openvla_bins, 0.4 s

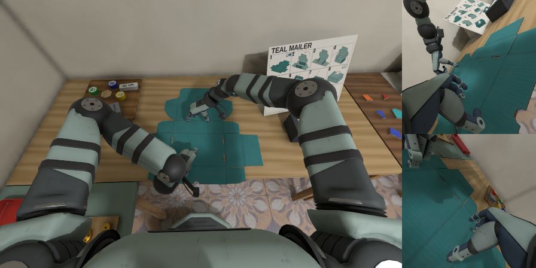R -15 -61 732, 0 53 85, -100 -1 0, 52, tips 13 -5 105, 13 82 105, 5 37 62, -8 34 55. L -37 114 642, 7 37 92, -35 88 -33, 31, tips 13 -9 91, 13 -70 92, 5 -37 61, -8 -34 54. Base. Head -1 58. Camera 643, 0 -53 -85

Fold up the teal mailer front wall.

128 127 130 128 128 128 165 128 128 128 128 128 128 128 128 128 128 128 128 128 126 131 127 128 128 100 128 128 128 128 128 128 128 128 128 128 128 128 119 128 128 128 128
